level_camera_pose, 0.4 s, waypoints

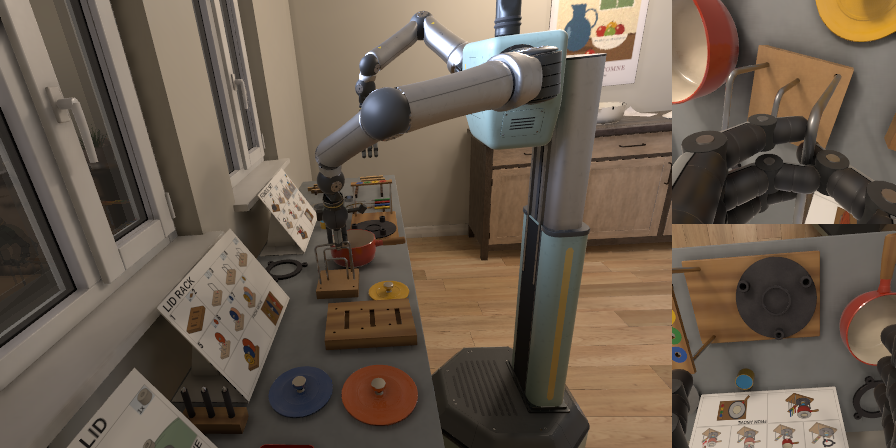R 103 310 1513, 0 100 0, -9 0 -100, 126, tips 0 -75 145, 23 74 147, 0 74 147, -23 74 147. L -46 500 1084, -1 95 32, 6 32 -95, 0, tips 0 18 144, 23 6 136, 0 13 119, -23 5 136. Base. Camera 686, -4 37 93, 99 11 0
R526577628500600500491500400126t500500500i500500500m500500500r500500500 L488625521499595532506532405000t500500500i500500500m500500500r500500500 B500500500

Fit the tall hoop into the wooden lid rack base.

L486622512491596526534528410000t500484493i500506496m500504500r500506496
